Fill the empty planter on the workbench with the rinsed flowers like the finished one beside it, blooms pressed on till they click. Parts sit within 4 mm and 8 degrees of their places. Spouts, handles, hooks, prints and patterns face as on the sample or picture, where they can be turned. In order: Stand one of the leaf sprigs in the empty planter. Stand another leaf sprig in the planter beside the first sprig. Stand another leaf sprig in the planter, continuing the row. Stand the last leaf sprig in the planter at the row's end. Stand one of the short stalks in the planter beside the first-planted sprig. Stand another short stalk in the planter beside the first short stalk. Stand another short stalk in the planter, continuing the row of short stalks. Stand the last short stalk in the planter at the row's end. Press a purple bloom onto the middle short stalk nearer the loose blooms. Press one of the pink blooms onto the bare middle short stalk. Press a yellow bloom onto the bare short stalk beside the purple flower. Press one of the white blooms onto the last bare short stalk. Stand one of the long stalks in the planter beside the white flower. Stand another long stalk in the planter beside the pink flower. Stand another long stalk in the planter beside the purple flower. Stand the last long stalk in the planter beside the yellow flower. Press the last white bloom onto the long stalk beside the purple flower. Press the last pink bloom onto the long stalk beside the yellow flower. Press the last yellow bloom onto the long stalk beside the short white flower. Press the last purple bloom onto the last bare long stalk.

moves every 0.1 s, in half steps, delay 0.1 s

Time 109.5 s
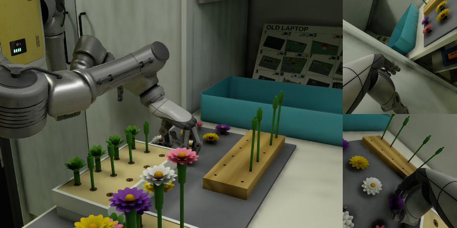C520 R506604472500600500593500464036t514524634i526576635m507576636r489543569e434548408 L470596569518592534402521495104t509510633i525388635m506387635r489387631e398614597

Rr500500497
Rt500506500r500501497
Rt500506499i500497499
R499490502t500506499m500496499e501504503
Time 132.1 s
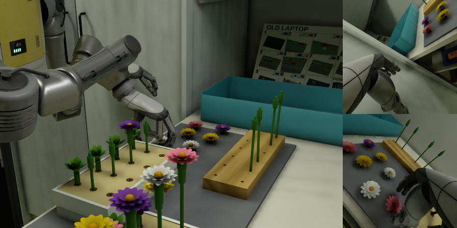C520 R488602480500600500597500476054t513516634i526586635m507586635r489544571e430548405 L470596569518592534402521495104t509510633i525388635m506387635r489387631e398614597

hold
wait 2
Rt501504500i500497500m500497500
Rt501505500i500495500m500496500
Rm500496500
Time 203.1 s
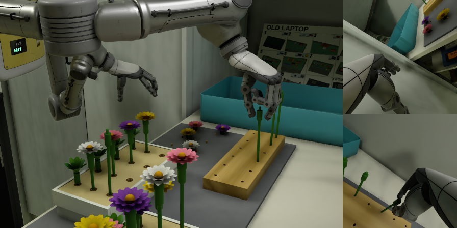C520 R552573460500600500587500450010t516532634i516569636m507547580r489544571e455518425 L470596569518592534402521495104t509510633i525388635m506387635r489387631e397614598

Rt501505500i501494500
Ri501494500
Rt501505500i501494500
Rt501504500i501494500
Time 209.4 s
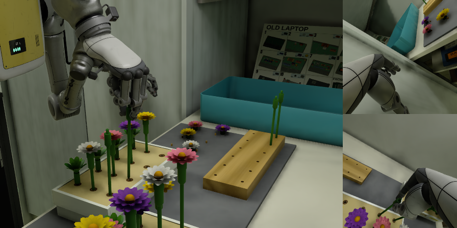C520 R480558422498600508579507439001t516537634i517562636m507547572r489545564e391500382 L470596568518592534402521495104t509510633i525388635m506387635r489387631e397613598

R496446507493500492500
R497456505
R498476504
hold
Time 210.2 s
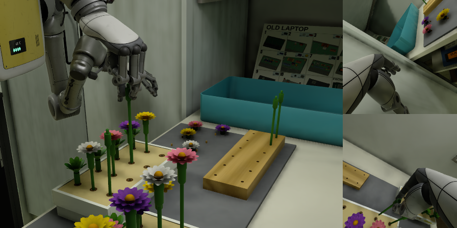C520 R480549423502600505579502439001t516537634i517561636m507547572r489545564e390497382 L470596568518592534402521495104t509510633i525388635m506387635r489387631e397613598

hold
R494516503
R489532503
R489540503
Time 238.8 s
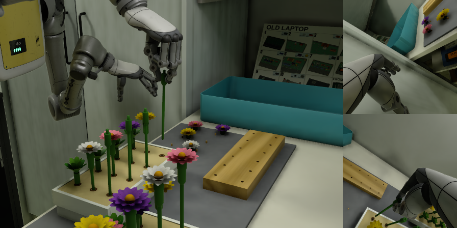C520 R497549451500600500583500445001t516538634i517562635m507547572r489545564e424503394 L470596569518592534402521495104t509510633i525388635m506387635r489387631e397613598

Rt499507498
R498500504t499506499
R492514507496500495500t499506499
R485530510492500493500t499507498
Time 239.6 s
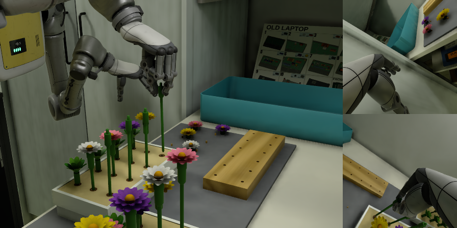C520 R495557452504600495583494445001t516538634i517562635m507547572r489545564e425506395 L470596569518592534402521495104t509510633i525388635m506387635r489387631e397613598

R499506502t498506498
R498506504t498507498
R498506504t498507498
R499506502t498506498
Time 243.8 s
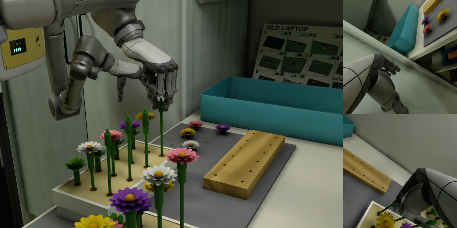C520 R495565452502600496583496445001t516538634i517562635m507547572r489545564e425510394 L470596569518592534402521495104t509510633i525388635m506387635r489387631e397614598

Rt500499500i500501500
hold
Rt500499500i500501500
Rt500499500
Rt499497500i499503500
Rt499496500i499504500
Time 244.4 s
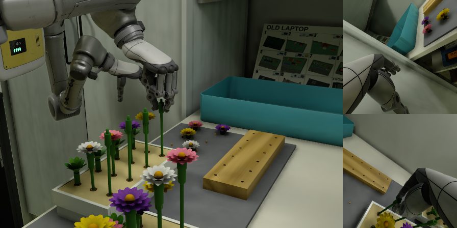C520 R495565452502600496583496445004t516536635i517564636m507547572r489545564e425511394 L470596569518592534402521495104t509510633i525388635m506387635r489387631e397613598

Rm500500502r500499502
Rm500501503r500499504
Ri500501500m499501504r500499505
Ri500501500m499501504r500499505
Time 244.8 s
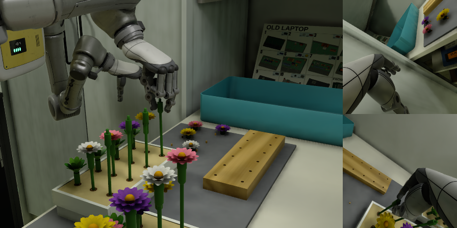C520 R495565452502600496583496445010t515532635i516568636m507548574r489544567e425511394 L470596569518592534402521495104t509510633i525388635m506387635r489387631e397613598

hold
Rm500500502
Rm500500502r500500501
hold
Rm500499501
R498496504m500499501
R498480504m500499501
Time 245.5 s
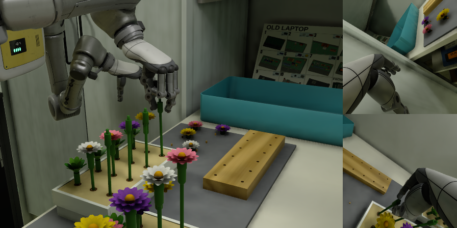C520 R495565452502600496583496445010t515532635i517569636m507548579r489543571e425511394 L470596569518592534402521495104t509510633i525388635m506387635r489387631e397613598

R498462504
R503444511
R508440523
R517454541499500502500
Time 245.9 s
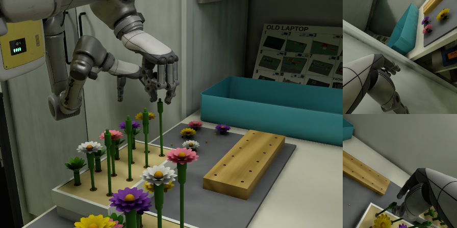C520 R495559452502600496583496445010t515532635i517569636m507547580r489543571e426507395 L470596568518592534402521495104t509510633i525388635m506387635r489387631e397613598

R524474552
R522490548
R515498535
hold
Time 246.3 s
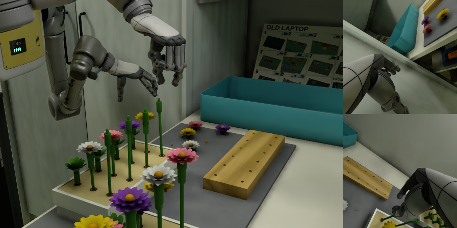C520 R499553461501600496583497445010t515532635i517569636m507547580r489543571e434505401 L470596569518592534402521495104t509510633i525388635m506387635r489387631e397614598

R499500506
R497498501
hold
hold
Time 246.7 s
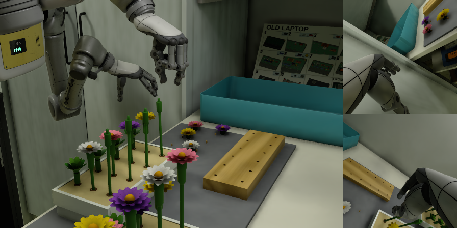C520 R500553463501600496583497445010t515532635i517569636m507547580r489543571e436505403 L470596569518592534402521495104t509510633i525388635m506387635r489387631e397613598

Rt499496500i500506501m500500504
Rt497483502i501519502m499504522
Rt495471501i504530502m498528546
Rt495467499i506530500m497551549
Rt496474496i506525496m501558529
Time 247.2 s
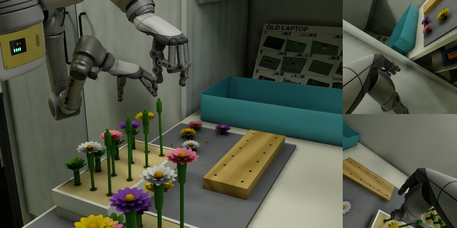C520 R500553463501600496583497445038t513516637i518588638m506552606r489543571e436505403 L470596569518592534402521495104t509510633i525388635m506387635r489387631e397613598

Rt498485497i505514497m502539509
Rm503519500
Ri502504499
R500500504t500501500i501499500m500498499
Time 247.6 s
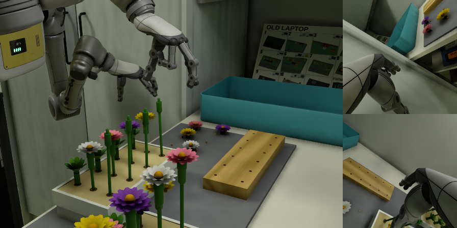C520 R500553463501600496583497445104t509490633i525612635m507611636r489543571e436505403 L470596569518592534402521495104t509510633i525388635m506387635r489387631e397613598

R504514514t501505501i500495501m500493500
R510532524500498500500t501508501i500492501m500490500
R517552536502496501500t502509500i500491500m500490500
R523566546t502510500i500490500m500489500
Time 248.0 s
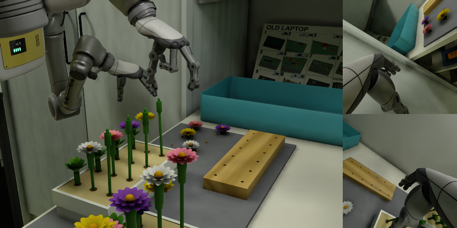C520 R501556465501600496584497445095t510495634i525607636m507605635r489543571e438507404 L470596569518592534402521495104t509510633i525388635m506387635r489387631e397613598

R525578554503496499500t502509500i500491499m500489500
R528586558503496499500t502510500i500490500m500489500
R527590560503496499500t502510500i500490500m500495500e539566550
R527588560503496499500t501504500i500495500m500495500e533564548
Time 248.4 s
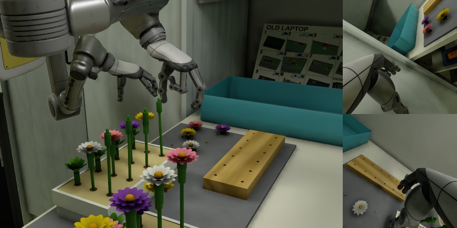C520 R507572476500600498585499447069t511507634i525594635m507591635r489543571e446517412 L470596569518592534402521495104t509510633i525388635m506387635r489387631e397614598

R524580552503494499500t501503500i500496500e525560543
R520568543t500501500i501500500m500499500e520546538
R512554532t500506500i500497500m500498500r500500498e515534531
R508540523501498498500t500502500i500498500m500499500r500500501e509526521
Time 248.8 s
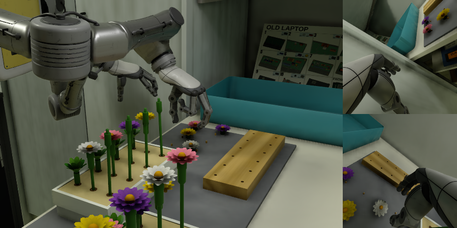C520 R512589486500600499587500450058t512513634i525588636m507587635r489543571e452528421 L470596569518592534402521495104t509510633i525388635m506387635r489387631e397613598

R504524514t500502500m500498500r500500501e503518511
R502512505m500501500r500500501
R499502502m500501500
hold
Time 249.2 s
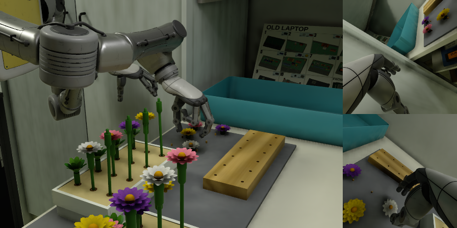C520 R514595489500600500587499451054t513516634i525586636m507586635r489543571e453532424 L470596569518592534402521495104t509510633i525388635m506387635r489387631e397613598

hold
hold
R497510501
R497522501
R497532501
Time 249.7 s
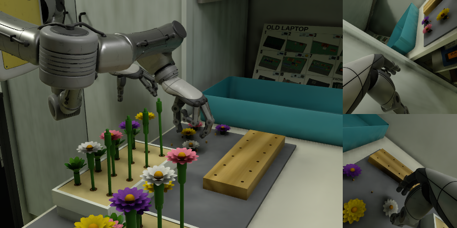C520 R514596489501600500587499451054t513516634i525586636m507587635r489543571e453532424 L470596569518592534402521495104t509510633i525388635m506387635r489387631e397613598

R497532501
R497526501
R497518501
hold
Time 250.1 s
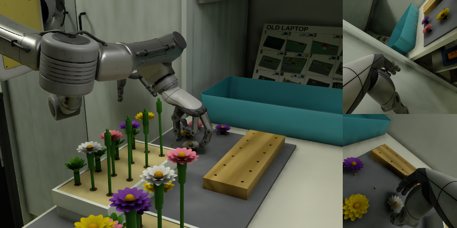C520 R514603490500600500587499451054t513516634i525586636m507587635r489543571e453536425 L470596569518592534402521495104t509510633i525388635m506387635r489387631e397613598

hold
hold
Rt501503500i500496500m500496500
Rt501505500i500495500m500495500
Ri500495500m500495500
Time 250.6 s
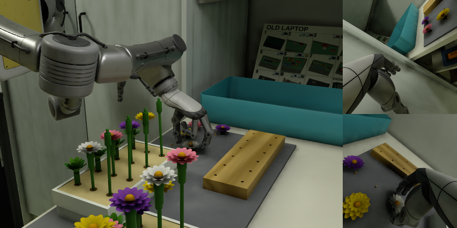C520 R513604490501600500587499451053t513517634i525585636m507586635r489543571e452537425 L470596569518592534402521495104t509510633i525388635m506387635r489387631e397613598

Rt501504500i500494500m500495500
Rt501504500i500494500m500495500
Ri500494500m500495500
Rt501504500i500494500m500495500
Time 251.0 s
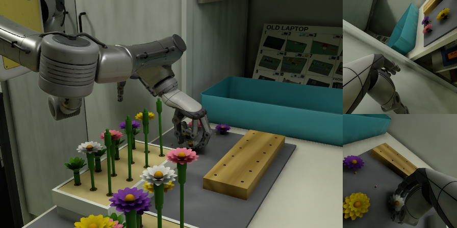C520 R513604490501600500587499451039t514522634i525577636m507578635r489543571e452537425 L470596569518592534402521495104t509510633i525388635m506387635r489387631e397613598

Rt500499500i500499500m500495500
Rt500502499i500498499m500499499
Rt501508499i500496499m500498499r500500498
Rt501509499m500499499r500500497
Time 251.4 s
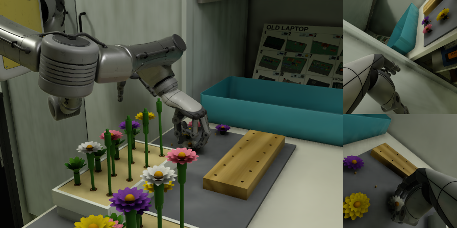C520 R513604490501600500587499451038t514521634i526575636m507575636r489543571e452537425 L470596569518592534402521495104t509510633i525388635m506387635r489387631e397613598

Rt500506500r500500497
Rt500505499r500500497
Rt500505499r500500497
Rt500505499
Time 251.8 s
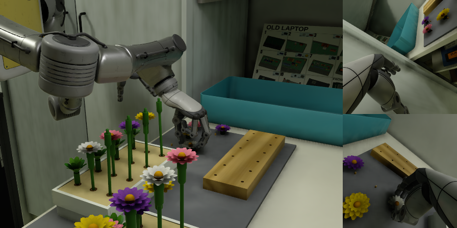C520 R513604490501600500587499451036t514523634i526574636m507576635r489544568e452537425 L470596569518592534402521495104t509510633i525388635m506387635r489387631e397613598

R497490501t500505499r500501498
R497476501t500506499i499496499m500497499r500501498
R498458499t500506499
R498444499t500506499r500501499
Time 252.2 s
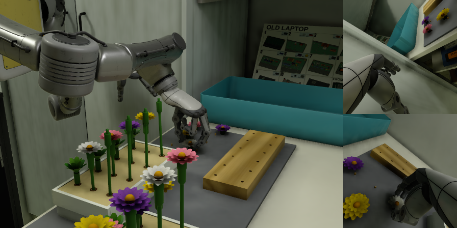C520 R513602489501600500587499451035t514523634i526574636m507575635r489544565e453535425 L470596569518592534402521495104t509510633i525388635m506387635r489387631e397613598

R497430496t500506499r500501499
R493418492501500503500t500507499e499460486
R488408480501502503500t500507499i500496499e491456475
R482404470500504500500t500507499m500497500r500500499e487448470
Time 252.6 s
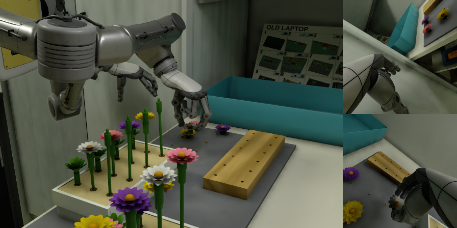C520 R513586488500600500587500451034t514524634i526574635m507575635r489545563e452526421 L470596569518592534402521495104t509510633i525388635m506387635r489387631e397613598

R478404456t500507499i499495499e479444464
R471408448500504500500t500507499e469448456 Le503500499
R467416439499504502500e461454450
R465422431499506502500
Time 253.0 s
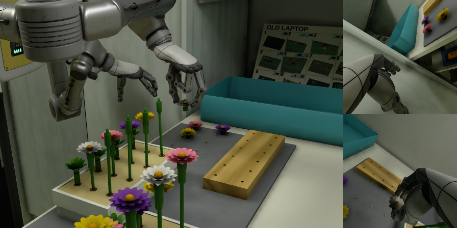C520 R509570480501600500586500449033t514524634i525573635m507574635r489545563e448517415 L470596569518592534402521495104t509510633i525388635m506387635r489387631e397614597

R460432426499506502500
R459434421500506500500
R458442418499506502500t500506499r500500499
R455448415499508502500t500506499
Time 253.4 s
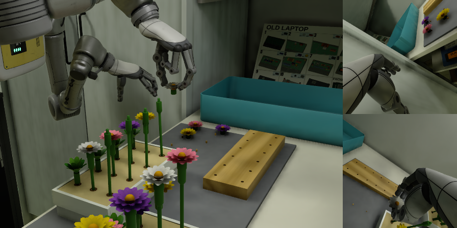C520 R501555465501600500584500445033t514525634i525573635m507574635r489545563e437508403 L470596569518592534402521495104t509510633i525388635m506387635r489387631e397613598

R456458417499508502500t500507499m500497499
R458468423500506500500t500507499
R464480433500506500500t500507499
R470488443t500507499
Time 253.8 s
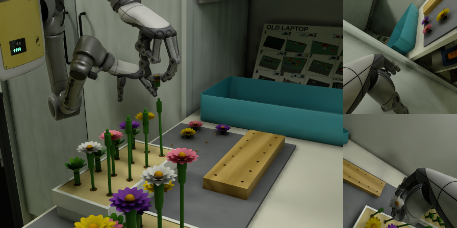C520 R492546446501600500581500441032t514525634i525572635m507574635r489545562e417501391 L470596569518592534402521495104t509510633i525388635m506387635r489387631e397613598

R477498458499504502500t499507499
R485504474t499507499
R492506489t499506498
R496504498t499506498
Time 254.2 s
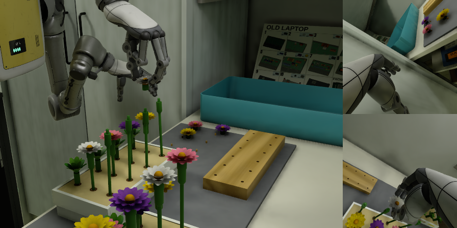C520 R488546438500600500579500439031t514526634i525572635m507573635r489545562e410500388 L470596568518592534402521495104t509510633i525388635m506387635r489387631e397613598

Rt499506499i500496499
Rt499506499
Rt499506499
Rt499506499
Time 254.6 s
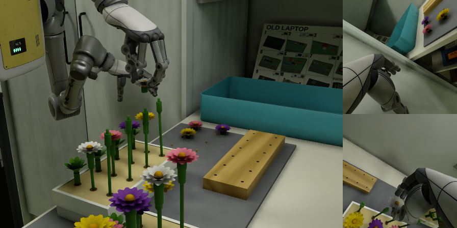C520 R487546437500600500579500439031t514525634i525572635m507573635r489545562e410500387 L470596569518592534402521495104t509510633i525388635m506387635r489387631e397613598

Rt499506499
R499508502t499506499
R500526500t499506499i500496500
R498536499t499506499
R497530501t499507499m499497499
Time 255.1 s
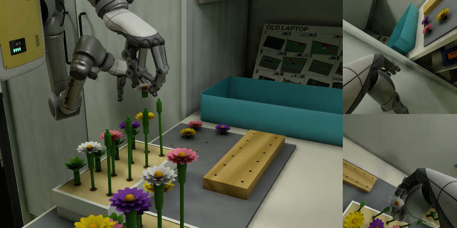C520 R488551437500600500579500439031t514526634i526572636m507573635r489545562e410502387 L470596569518592534402521495104t509510633i525388635m506387635r489387631e397613598

R499518502t499507499
R498510504t499508499
R498504504t499508499
R498502504t499508499
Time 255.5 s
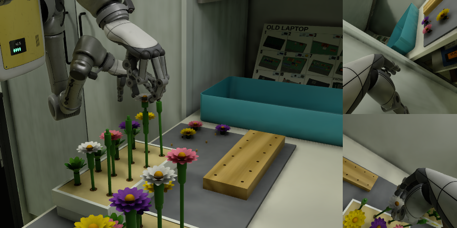C520 R488554437500600500579500439033t514524634i526572636m506573635r489545562e410503387 L470596569518592534402521495104t509510633i525388635m506387635r489387631e397613598

R499504502t499509498
R499506502t499509498
R499506502t499510498
Rt499510498
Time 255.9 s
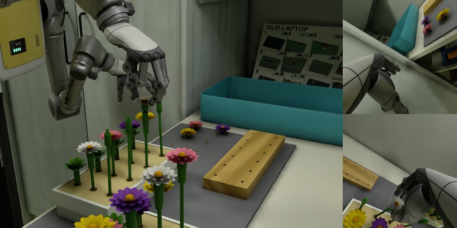C520 R488555437500600500579500439035t514522634i526573636m506574635r489545562e410504387 L470596569518592534402521495104t509510633i525388635m506387635r489387631e397613598

Rt499510498
Rt499510498
Rt499510498
R497498505t500516497i499492498m500494499r500500501
R495500509t501523495i498489497m500491498
R494502511t501524494i498488497m500490497r500501499
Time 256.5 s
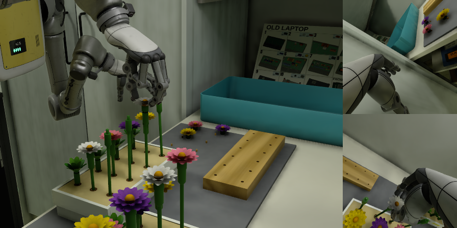C520 R488556437500600500579500439035t514523634i527573636m506574636r489545562e410504387 L470596569518592534402521495104t509510633i525388635m506387635r489387631e397613598

R496504507t501524494
R498508504t500523494
R498512504t500523494
R498516504t500523494
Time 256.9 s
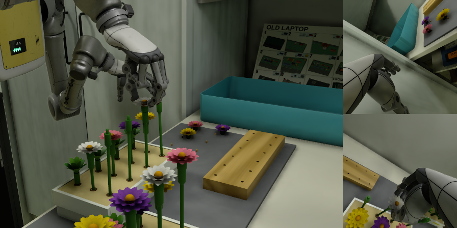C520 R487556438500600500579500439034t514523634i526573636m506574636r489546561e410505387 L470596569518592534402521495104t509510633i525388635m506387635r489387631e397613598

R497520501t500523494
R497524501t500523495
R497528501t502523495m500489497
R497532501t502523495
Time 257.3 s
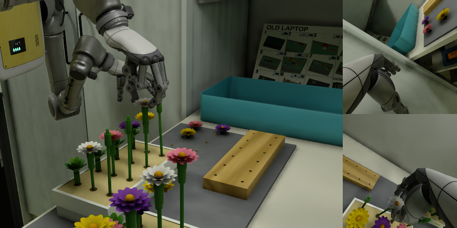C520 R487557438501600500579499439034t514523634i527573636m506574635r489546561e410505387 L470596569518592534402521495104t509510633i525388635m506387635r489387631e397613598

R497536501t502524495m500490497
R501500498500500500500t502524495i498488497
R499500497501500503500t502524495
Rt502524495
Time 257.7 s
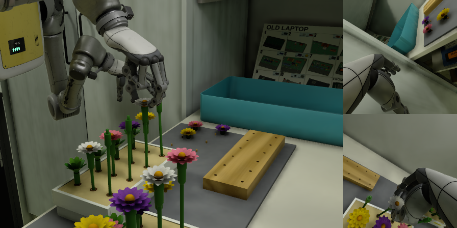C520 R488557438501600500579499439034t514523634i527573636m506574635r489546561e411505387 L470596569518592534402521495104t509510633i525388635m506387635r489387631e397614598

Rt502523494m500489496
R495504504498500499500t502523494
Rt502523494
R496504503t502523494
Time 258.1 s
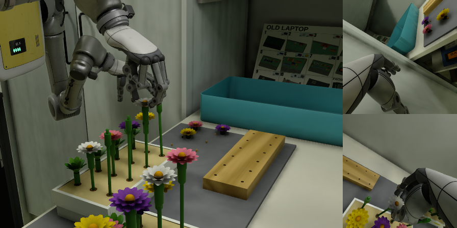C520 R488557438500600500579500439034t514523634i527573636m506574635r489546561e411505387 L470596569518592534402521495104t509510633i525388635m506387635r489387631e397614598

R496500503t502523494
R495498502t502517496i498491497m500492497
R496498503t500506499i499497499m500497499
Rt500499500i500501500m500501500
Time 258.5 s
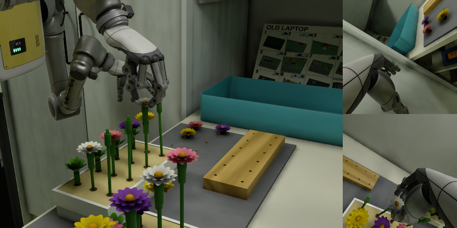C520 R487557438501600500579500439034t514523634i527573636m506574635r489546561e410505387 L470596569518592534402521495104t509510633i525388635m506387635r489387631e397614598

hold
Ri500501500m500501500
Rt500499500i500501500m500501500
Rt500498500i500503500m500503500
Rt499496500i499507500m500506500r500499503
Rt500498500i499508500r500498506
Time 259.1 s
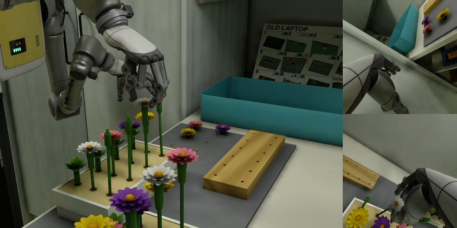C520 R487557438500600500579500439041t513520634i527576636m506577635r489546561e410505387 L470596569518592534402521495104t509510633i525388635m506387635r489387631e397613598

Rt500501500i499505500m501503500r500497507
Ri499500500r500499506
Rt500502500m500499500r500499504
Rr500500503
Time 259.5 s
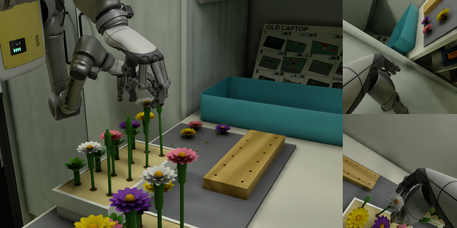C520 R487557438500600500579500439046t513520634i525582636m507581636r489544569e410505387 L470596569518592534402521495104t509510633i525388635m506387635r489387631e397613598

Rt500501500
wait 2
R496496503
R494496503
R492498502
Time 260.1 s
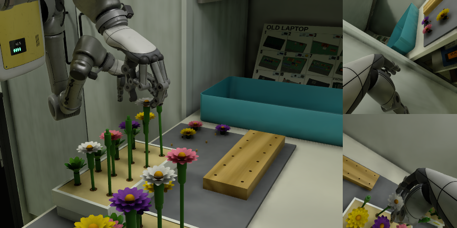C520 R487557438500600500579500439044t514521634i525581636m506581635r489544571e410505387 L470596569518592534402521495104t509510633i525388635m506387635r489387631e397613598

R494498503
R495498502
R496498503
hold
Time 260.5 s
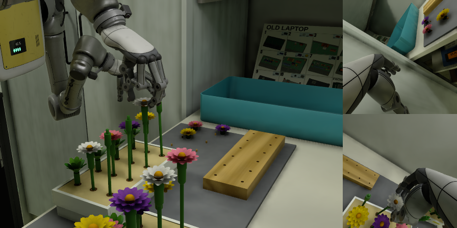C520 R486557438500600500579500439044t514521634i525581636m506581635r489544571e410504387 L470596569518592534402521495104t509510633i525388635m506387635r489387631e397613598

hold
hold
R501498503
hold
hold
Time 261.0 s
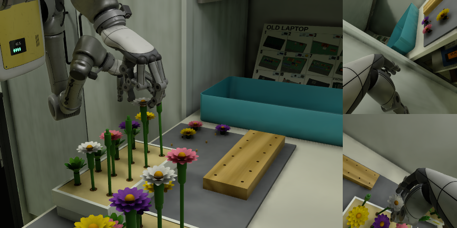C520 R486557438500600500579500439044t514521634i525581636m506581635r489544571e410505387 L470596569518592534402521495104t509510633i525388635m506387635r489387631e397613598

hold
hold
hold
hold
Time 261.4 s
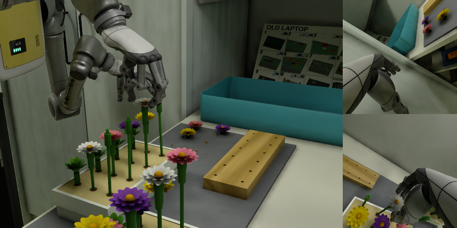C520 R486557438500600500579500439044t514521634i525581636m506581635r489544571e410505387 L470596569518592534402521495104t509510633i525388635m506387635r489387631e397613598

R499494502
R499492502t500499500i500501500m500501500
R496488503t500497500i500503500m500504500
R496484503
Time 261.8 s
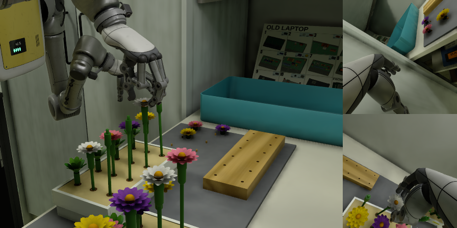C520 R486556438500600500579500439045t514520634i525582636m506581636r489544571e410504387 L470596569518592534402521495104t509510633i525388635m506387635r489387631e397613598

R498478504
R500474504
R503462515
R509454530t500499500
